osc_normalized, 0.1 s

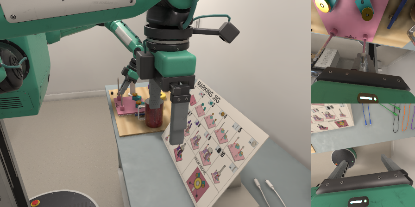R 425 -549 384, 0 0 -100, 0 -100 0, 110. L 446 170 133, -51 0 -86, -1 -100 0, 16. Base. Camera 313 -871 579, 26 86 -44, 96 -28 2

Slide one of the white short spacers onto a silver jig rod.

[0.000, 0.000, 0.000, 0.000, 0.000, 0.000, -1.00, 0.001, -0.001, -0.101, 0.000, 0.000, 0.000, 0.84, 0.000, 0.000, 0.000]
